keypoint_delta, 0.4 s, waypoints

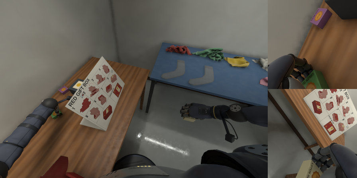R 317 571 251, 4 96 29, -97 -3 23, 53, tips 15 9 124, 20 77 125, 4 77 125, -13 77 122, -27 73 109. L -551 685 333, -18 97 -18, 69 0 -72, 55, tips 15 -9 125, 21 -79 125, 4 -79 125, -13 -78 122, -27 -78 109. Base. Head -9 52. Camera 1486, 0 78 62, 100 0 0

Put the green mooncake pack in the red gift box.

R500500500486499503514500497t499522497i501489498m501493498r500496500l500500500 L500479500489500513512500488t500476497i500513498m500507499r500503500l500503500 B500500500 E501500
